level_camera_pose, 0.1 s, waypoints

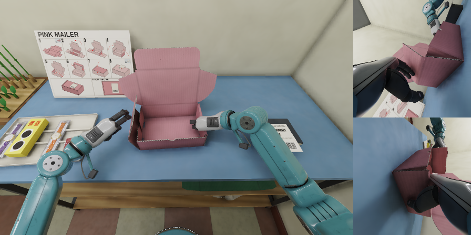R 102 478 366, -5 78 62, -100 -3 -5, 4, tips 12 42 122, 20 61 123, 4 62 124. L -200 424 333, 26 56 79, -64 71 -29, 50, tips 15 -14 124, 21 -79 125, 4 -80 125. Base. Head 0 50. Camera 503, 0 76 64, 100 0 0
R525619341495578562400497495004t500500500i500500500m500500500 L450606333526556579436571471050t500500500i500500500m500500500 B500500500 E500500

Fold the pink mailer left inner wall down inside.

R526621341495579562400497495001t507523489i500491496m500493497 L460606336536555575431570482051t500501500i500499500m500500501 E505498
